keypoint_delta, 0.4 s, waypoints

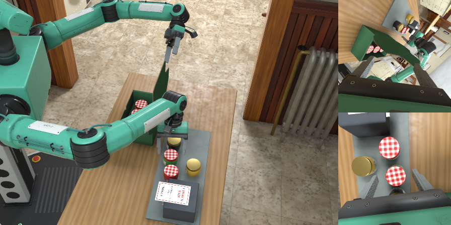R 39 1088 865, -1 95 -31, -100 0 5, 84. L 33 935 1263, -19 47 -86, 30 -80 -51, 98. Base. Camera 1172, 2 71 70, 100 -3 0

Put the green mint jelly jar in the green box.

R500542498494500500506500500 L500500499502501501501500502 B500500500
